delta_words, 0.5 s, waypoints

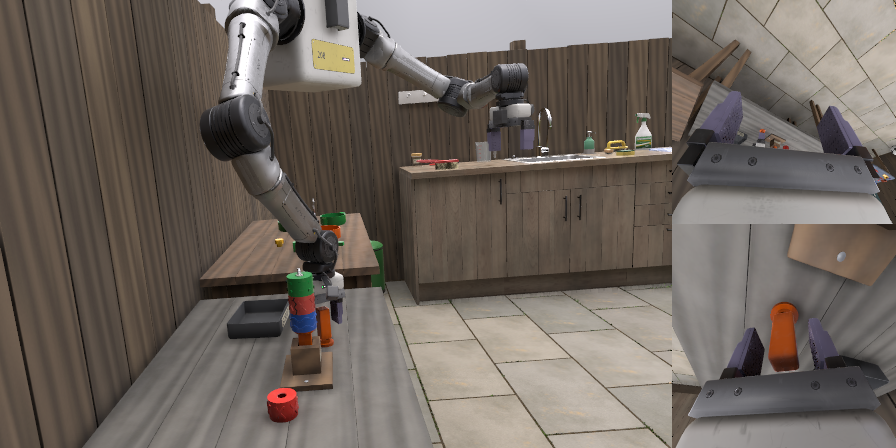R -59 410 1060, 0 100 0, -89 0 -46, 56. L 459 62 1319, -1 100 -3, 51 -2 -86, 94. Base. Camera 1188, -1 18 98, 100 7 0

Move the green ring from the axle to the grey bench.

R left 5 up 148 near 26 tipnear 8 cw 8 tipright 2 open 24 L right 0 B500500500
